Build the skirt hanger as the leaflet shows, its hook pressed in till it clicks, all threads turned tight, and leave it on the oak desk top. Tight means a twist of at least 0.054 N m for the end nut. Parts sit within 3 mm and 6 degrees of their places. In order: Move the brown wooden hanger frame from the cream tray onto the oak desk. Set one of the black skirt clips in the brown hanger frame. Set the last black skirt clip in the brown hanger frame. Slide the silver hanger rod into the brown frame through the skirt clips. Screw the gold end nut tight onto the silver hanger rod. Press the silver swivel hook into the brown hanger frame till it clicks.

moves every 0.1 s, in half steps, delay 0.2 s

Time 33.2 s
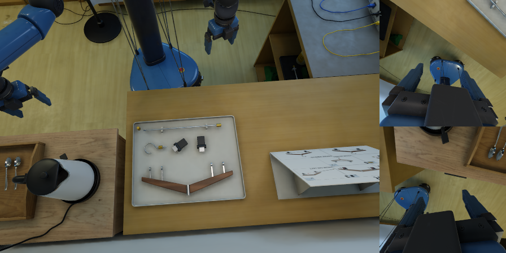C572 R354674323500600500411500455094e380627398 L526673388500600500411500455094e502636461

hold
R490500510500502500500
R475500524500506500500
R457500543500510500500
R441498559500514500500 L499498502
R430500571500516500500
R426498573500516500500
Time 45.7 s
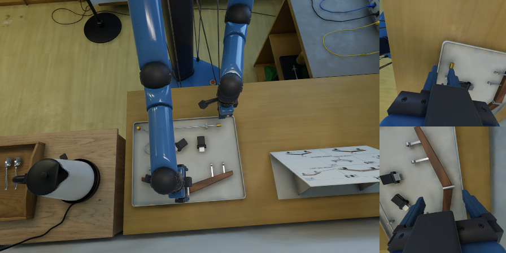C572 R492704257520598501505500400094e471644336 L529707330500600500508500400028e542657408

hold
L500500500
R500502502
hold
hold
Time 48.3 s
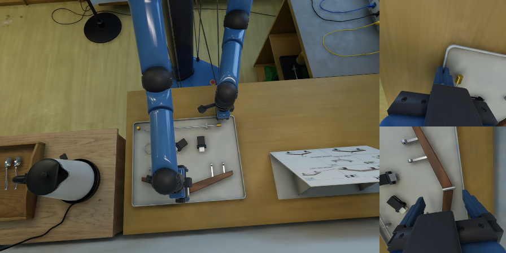C572 R492708257520598501505500400094e471649336 L529723332500600500508500400004e543664411

L503496531500498500520
L501496518
hold
L500498502
hold
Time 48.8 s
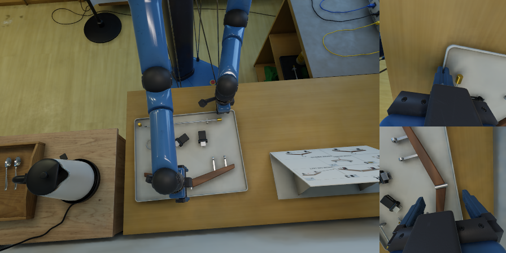C572 R492708257520598501505500400094e471649336 L530722339500600500510500400004e543669418

hold
hold
hold
hold
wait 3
R507504505500498500467 L500480500
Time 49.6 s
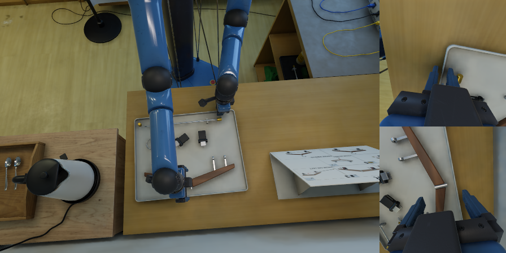C572 R492708257520598501505500400094e471649336 L530722339500600500510500400024e543669418

R515508508500496500500 L498458500500502500533
R517510509502496500500 L495442493500514498500
R513510506 L488438484501528496500
R508506503500498498500 L482456473499544492500
L477478466500556490500
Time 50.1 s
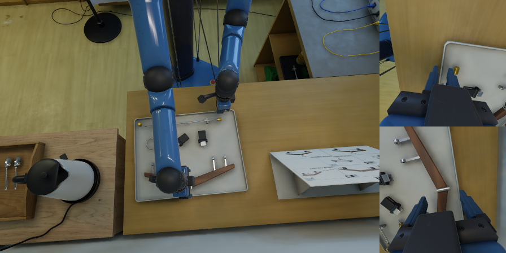C572 R495710259519598502507501400074e472649337 L529713338501600500502500400024e543668417

L473488464498562490500
L473490464495562491500
L473494464495562491500
L473494462495562491500
L473498462493560493500
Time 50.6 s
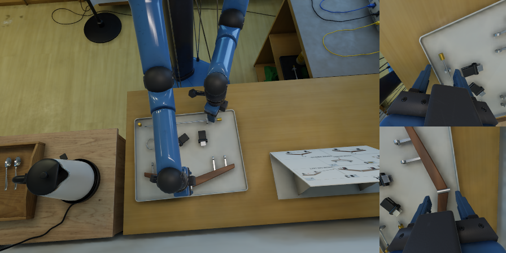C572 R495710259520598502508501400061e472649337 L523708330508600496455500411057e538662409

L473504462493560495500
L471506461493560495500
L471506461491560495500
L473506464490558497500
L475508468492552499500
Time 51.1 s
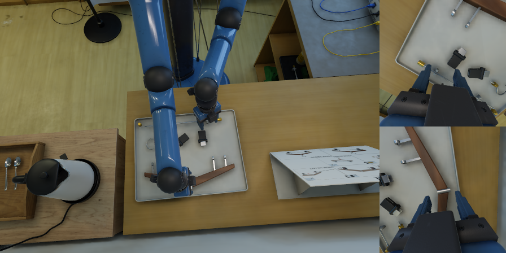C572 R495710259520598502508501400061e472649337 L514708318508598484411500455057e533657404

L480504475494540499500
L486502484494526499500
L493502493496514499500
hold
hold
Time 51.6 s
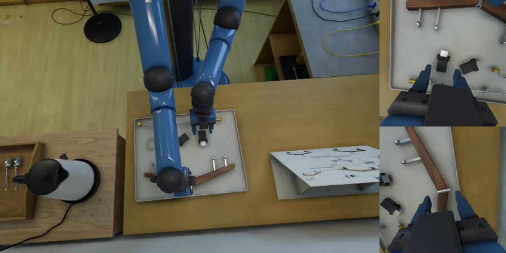C572 R495710259520598502508501400061e472649337 L509710311502597475400500492057e532654402

hold
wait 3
R504512501 L502512498500498500500
R508526499500498502500 L502528498500496500500
R508538499 L503540496500496500500
R506544499498498500500 L503544496500496500500
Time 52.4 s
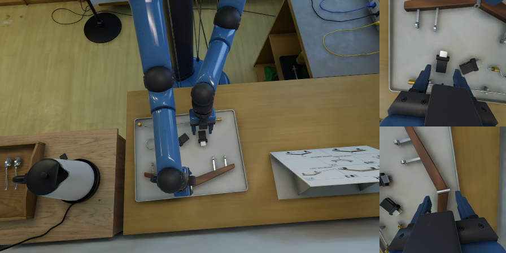C572 R496711259520598502508500400061e472649337 L509711311502597475400500492057e532654402

R504540501 L502538498
R502528500500500500460 L500528500500500500460
R500514500500500500460 L500516500500500500460
R500504500500500500460 L500506500500500500460
R500502500500500500460
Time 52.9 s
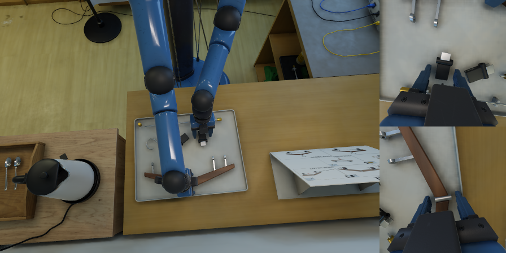C572 R497722259520598502509500400061e473646334 L509721310503597476401500489057e531652400

R500500500500500500460
L500498500500500500460
L500500500500500500468
hold
hold
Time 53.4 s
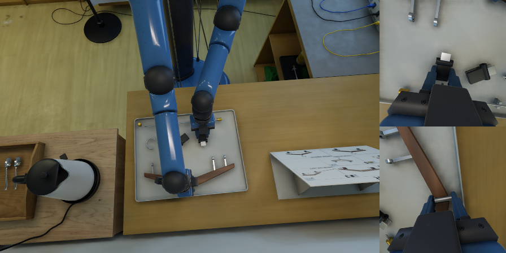C572 R497722258520598502509500400042e473645334 L509722310503597476401500489031e531651400

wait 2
L500478502
R500496502 L501454504
R500478502 L518438517
R503454505 L538434532
R517438523 L559448551500500500500
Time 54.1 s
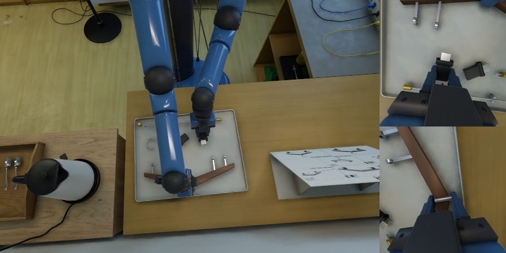C572 R497722259520598502509501400042e473646334 L510716311503597475401500490031e532653401

R534436546 L575468566
R548456570 L582478571
R558478584500500500500 L581478569500500498500
R563490590 L581480569
R563492590 L581480569
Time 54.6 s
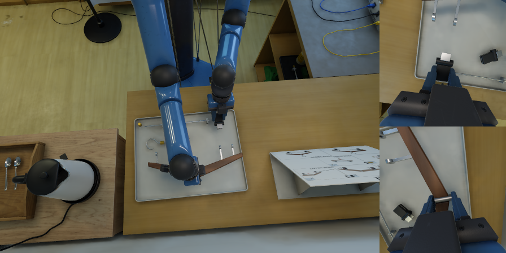C572 R505709270520598501509500400042e475657344 L528704326502597475401500490031e541667415

R563492590 L581482569500500500500
R563492588 L581486569
R565494589 L580492571
R565498591 L583498569500500498500
R563504590502502500500 L583502569
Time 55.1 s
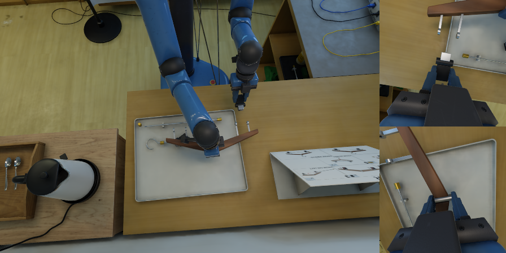C572 R522706294519598501509499400042e480670362 L550699344502596474400500490031e550676431

R562510588 L583504569
R562514588 L582504571500500498500
R562514588 L580504571
R562514588 L577504566
R562516588500500498500 L574504562498500500500
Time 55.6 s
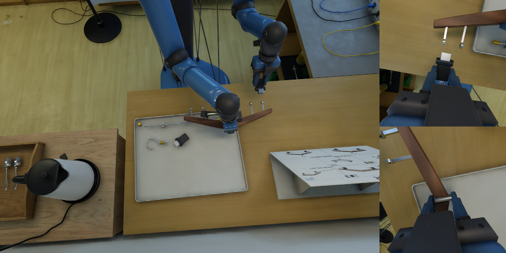C572 R540709318519598501508500400042e483676377 L573700363503596473400501491031e556681446

R560518588 L557502549
R558520582 L538500532500500498500
R541536561 L518500515
R525550536
R510546514 L500500500
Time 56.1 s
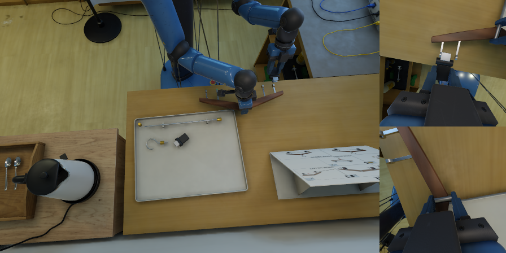C572 R555713340519598501508499400042e485678388 L588700376503596472400501491031e557683456

R502534502500500500514
R498516500
R500504502
hold
R500500500
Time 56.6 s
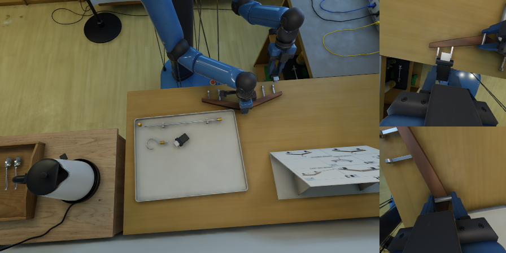C572 R559723344519598501508500400042e484679391 L588701376504596473400501491031e557683456

hold
hold
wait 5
R500478500 L498518500
R496454497500502500500 L498538502502500502500
R485440492502516500500 L497558504504500503500
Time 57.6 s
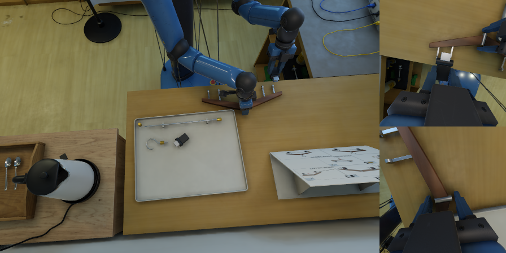C572 R559724344519598501508500400056e484679391 L588701376504596473400501491031e557683456

R470438483504532501500 L500568502504500501500
R455456475504548503500 L500558502502500500500
R442478467504560503500 L498538502
R437488464504566503500 L498518502
R437488462504566501500
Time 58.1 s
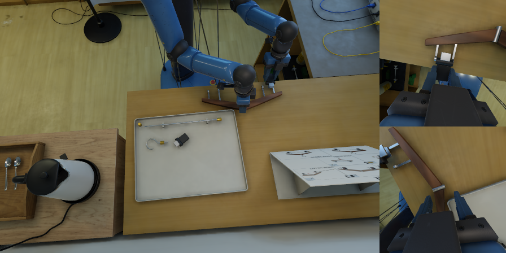C572 R553710341519598498485501401056e483679389 L588715377502597475400500491031e555683460

R437490464502566498500
R437488464502566498500
R439490464503566496500
R439490462501566494500
R437494462501566496500
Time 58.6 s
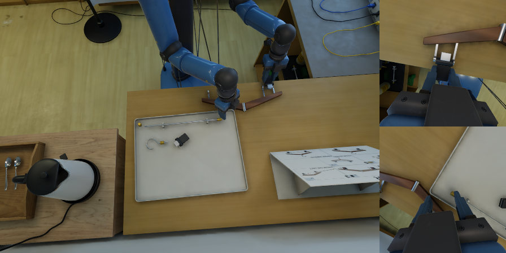C572 R537707332517598491434504425056e476681391 L588718377502597475400500491031e554683461

R437500464503566496500
R438504466505566495500
R436506466507566495500
R436510466509566497500
R436512466509566497500
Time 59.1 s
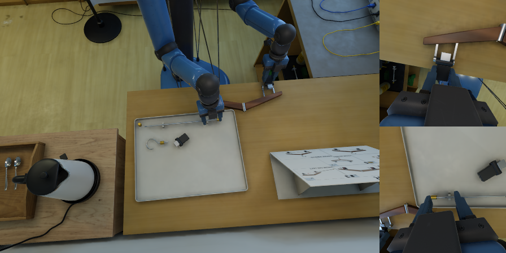C572 R518706321513598484402511485056e471682392 L588718377502597475400500491031e554683461

R437510464507566497500
R436510466507566497500 L500500500
R438510468507564497500
R444508469507560497500
R457506477504546499500
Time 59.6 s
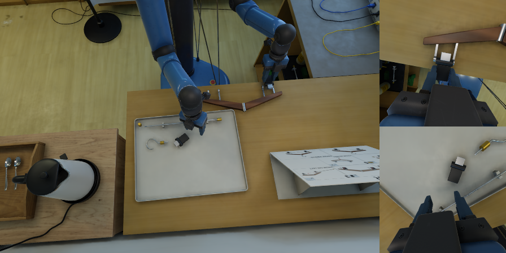C572 R500709312507599485413513547056e469681389 L588718377502597475400500491031e554683461

R470506485504532499500
R485502492502516500500
hold
hold
hold
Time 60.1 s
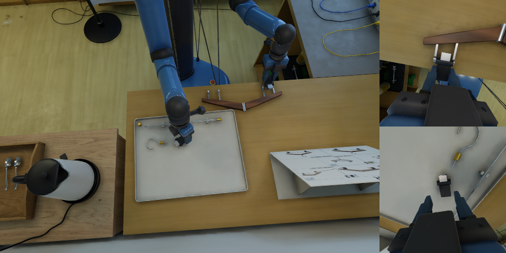C572 R490711306504599488437512577056e468681385 L588718377502597475400500491031e554683461

hold
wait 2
R500510502506500501500 L500510500
R499524504512502502500 L500520500
R501536504516502504500 L500524500
R501544504516502504500 L500522500500500500512
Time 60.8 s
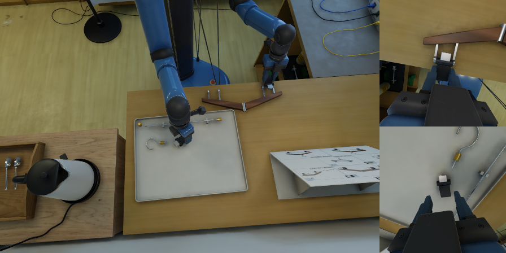C572 R490711306503599488437511577056e468681385 L588718377502597475400500491031e554683461

R500542502510500503500 L500514500
R500534502504500501460
R500520502500500500460
R500508502500500500460
hold
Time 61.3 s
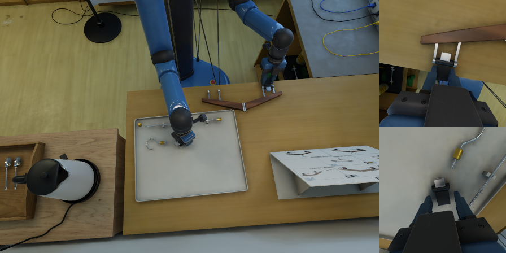C572 R490721307500600500438500578056e469680382 L588723377502597475400500491031e554683462

R500498500500500500460
R500498500500500500463
hold
hold
hold
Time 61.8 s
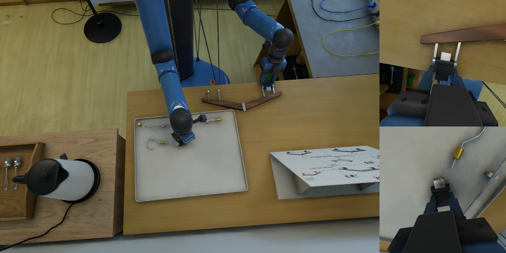C572 R490723307500600500438500578031e469680383 L588723377502597475400500491043e554683462

R500476498492500499500 L500484500
R502454500486498496500 L500466500
R513440520483490495500 L500448502
R526438544481480495500 L500440502
R538454568484468496500 L500448500
R547474588488462496500 L500464500
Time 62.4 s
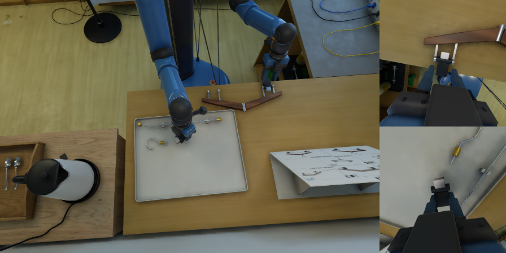C572 R492713310503599489434510574031e468681387 L588715377502597475400500491043e554683461

R550486595490458499500 L500482500
R552490597492458499500
R552496597496458499500
R550504599500456500500
R550512601504456503500
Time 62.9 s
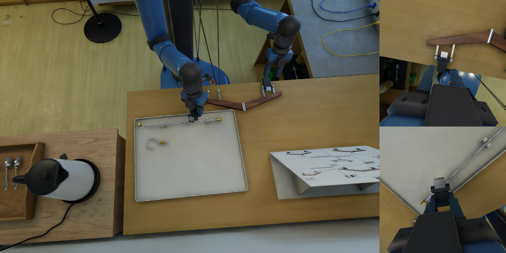C572 R505706334511598481412518544031e463683406 L588708377502597475400500491043e556683458

R550520601507458505500
R548524598509458507500
R546526596509458509500
R538526585512464514500
R524530566514474516500
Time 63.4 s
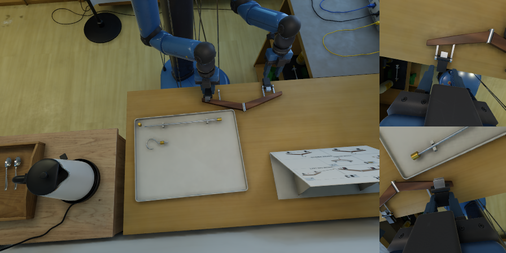C572 R518711361512599489401513507031e454683413 L588708377502597475400500491043e556683458

R513530536512486514500
R504528513508494511500
R500518502
hold
hold
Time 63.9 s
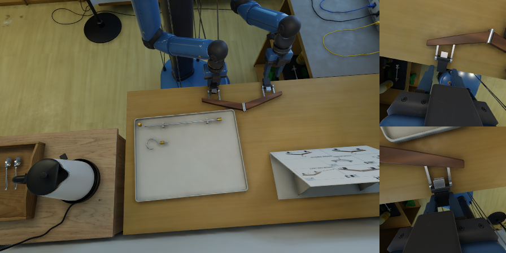C572 R523718372501600499400501491031e456683410 L588708377502597475400500491043e556683458

hold
hold
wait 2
R500510500
R500520502502500502500
R500524502
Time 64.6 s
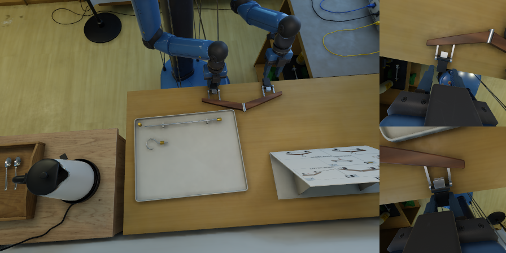C572 R523719372501600500400501490031e456683410 L588708377502597475400500491043e556683458

R500522500500500500512
R500514500
hold
hold
hold
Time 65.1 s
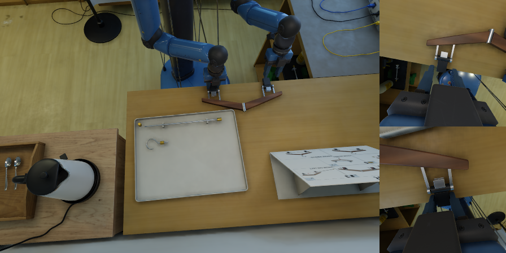C572 R523724372500600500400500491035e456683411 L588708377502597475400500491043e556683458

hold
R500480498497500493500 L483496489502490500488
R499458496492500487500 L465494477502480500500
R484440485488500484500 L445492463502470502500
R466436473486500486500 L428488455504460503500
R440452457487500494500 L419486449503454505500
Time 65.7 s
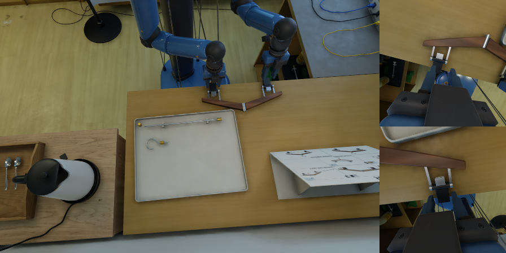C572 R523718371506600496401506490043e454683412 L583708374504597477402500481031e556683457

R419474445488500502500 L417488445501452506500
R412486442489500506500 L417488445497454508500
R410486442489500508500 L417488445495454507500
R410486442490500511500 L415490447497452510500
R410486442490500511500 L415494447499452510500
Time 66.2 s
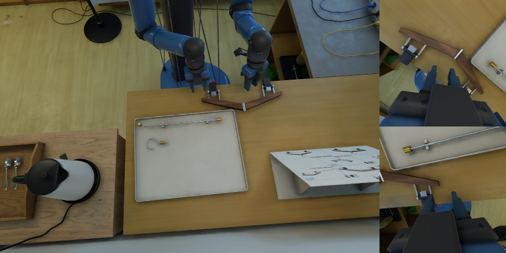C572 R504708358509598485401507489043e448682420 L560704359509598480419496441031e553681445

R410486442490500511500 L415500447504454511500
R408488442492500511500 L415506447508454511500
R408486442495500509500 L415510449511454510500
R407488444495500509500 L414512451513454510500
R407490447494500511500 L415512449510452512500
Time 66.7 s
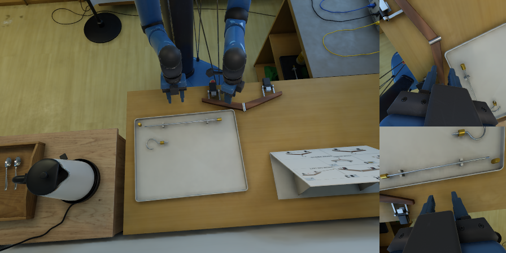C572 R481704345502598478401499489043e455681425 L539704346509599487450493414031e546675427

R403494457496500512500 L415512449506452511500
R399500473499500508500 L419512449503456509500
R397510488503500507500 L424512452501458508500
R397516501507500505500 L441508463501468508500
R406516508508500503500 L461504476501478506500
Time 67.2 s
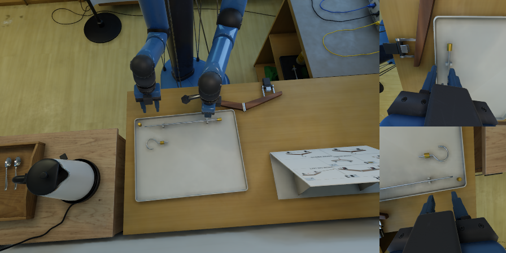C572 R452703333494597475401491488043e462683418 L513708331503600499496500400031e535661409

R428512509506500503500 L484502487
R452510507506500503500
R475504502
hold
L500500500
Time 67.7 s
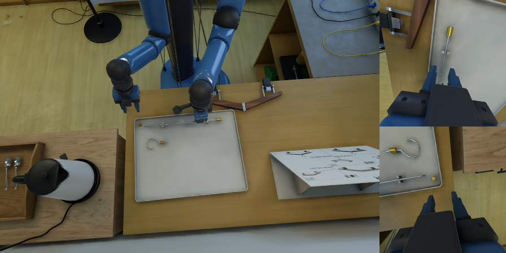C572 R433706334493598481401490487043e464683413 L506709327500600500510500400031e531654402

hold
hold
L500514500
L498530498
L498542500
L498544500
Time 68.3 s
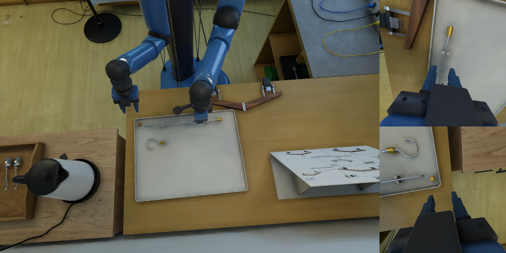C572 R433706334492598481401490487043e464683412 L506711326500600500510500400031e531654402

L500538500
L500526500498500500469
L500516500
L500508500
hold
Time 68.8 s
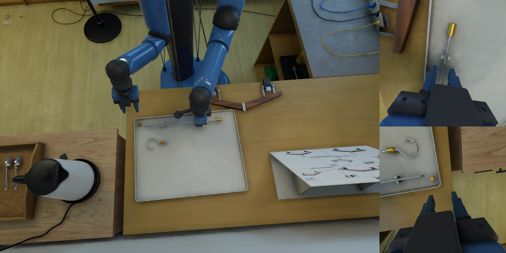C572 R433706334492598481401490487043e464683412 L506721326500600500510500400031e531653402

hold
hold
hold
hold
L500476500
R500500498500500500491 L504454503
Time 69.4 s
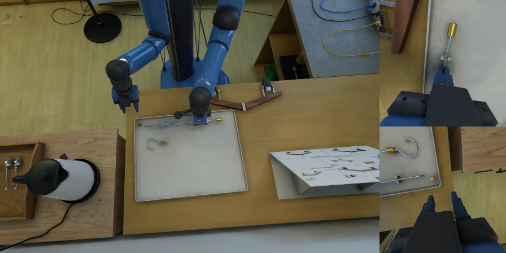C572 R433706334492598481401490487043e464683412 L506722326500600500510500400004e531653402

R508500489 L523442510
R515500478498500498500 L550442518
R523506467501500496500 L577460526
R528510462 L594484532500500500500
R525510467503500496500 L600496533
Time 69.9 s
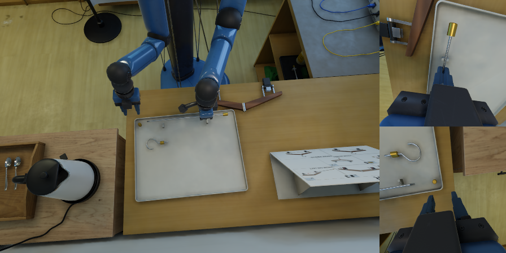C572 R435707331493598481401491488040e463683411 L513709329500600499509499400004e534657405

R516508476 L602496534498500500500
R508504489 L602496534
R502500498 L600496535498498498500
L602496536496498497500
L602496534494500497500
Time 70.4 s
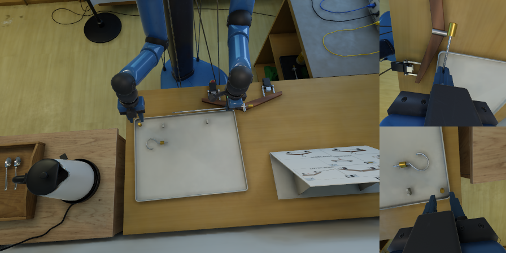C572 R439709324495598482401493488034e461683405 L541707337500600497510497400004e547668415

L602496534494500497500
L600496533494500497500
L600496531494500497500
L600498533496500497500
L600500533
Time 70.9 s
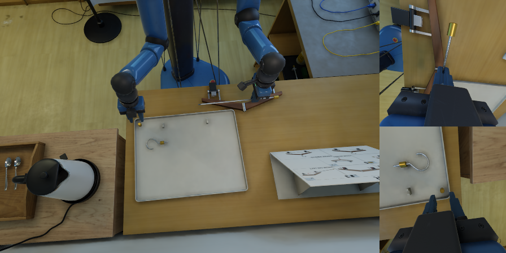C572 R439709324495598482401493488034e461683405 L569706346501600492510492401004e557674425

L598502533500500498500
R500500500 L600504535502500498500
L600508535504500499500
L598508535506500501500
L598510535508500501500
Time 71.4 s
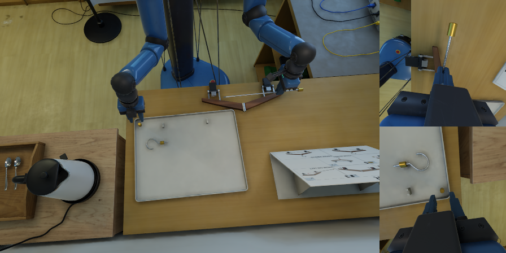C572 R439709324495598482401493488034e461683405 L594707355502600491509491401004e565675431

L600510537508500501500
L598510535506500501500
L598510535504500499500
L598510535504500499500
L598510535
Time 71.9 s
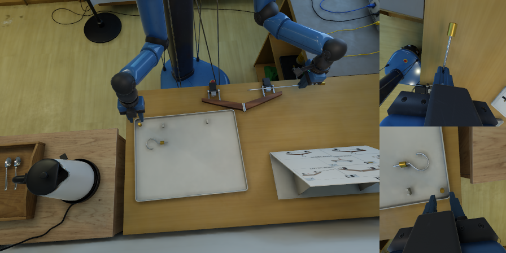C572 R439709324495598482401493488034e461683405 L624710365501600497509497400004e577672430

L598510533502500500500
L598510533
L594512532
L575530525500500500500
L550546518
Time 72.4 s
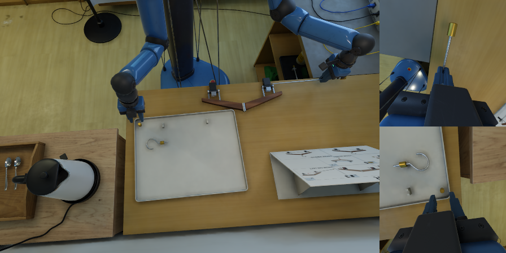C572 R439709324495598482401493488034e461683405 L648713373500600500509500400004e591666429

L523546508
L506536501
L500518500
hold
hold
